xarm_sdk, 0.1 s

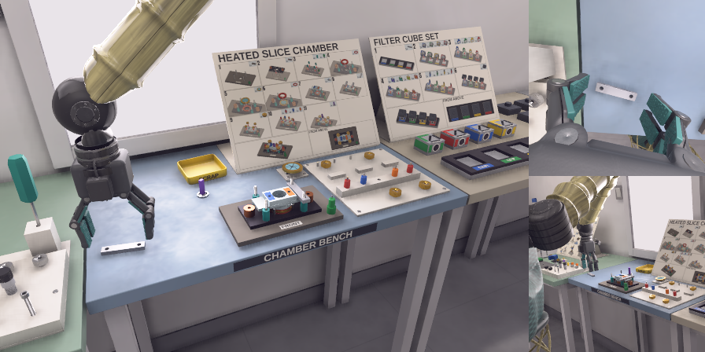R 796 -59 36, 0 -1 -100, -76 -65 1, 92. Base. Camera 298 285 440, 44 -76 -48, -87 -49 -2
arm.set_servo_cartesian([795.7, -59.1, 35.9, 179.5, -0.1, -49.8])
arm.set_gripper_position(700)
base.move(0.0, 0.0, 0.0)

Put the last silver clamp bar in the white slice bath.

arm.set_servo_cartesian([795.0, -58.7, 33.4, 179.9, -0.1, -49.9])
